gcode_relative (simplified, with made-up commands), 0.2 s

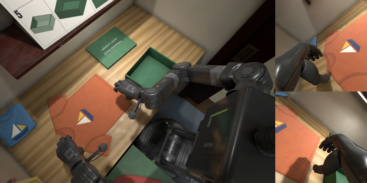R 446 -48 121, 23 -4 -97, 96 -16 23, 53, tips 15 13 125, 21 81 126, 4 81 125, -12 81 121, -27 84 110. L 517 264 120, 22 -5 -97, -95 22 -23, 57, tips 15 -11 124, 21 -82 125, 4 -83 125, -12 -83 121, -28 -85 109. Base. Camera 296 172 857, 11 -34 -93, -89 -45 6

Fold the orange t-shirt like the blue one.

T1 G91 G1 X4.5 Y-1.6 Z-26.5 A0.8 B4.0 C-0.3 S57.2
T1 M100 (thumb) 0.0 -1.0 0.0
T1 M100 (index) 0.0 1.0 0.0
T2 G91 G1 X4.0 Y-2.1 Z-26.4 A0.8 B4.0 C0.0 S57.0
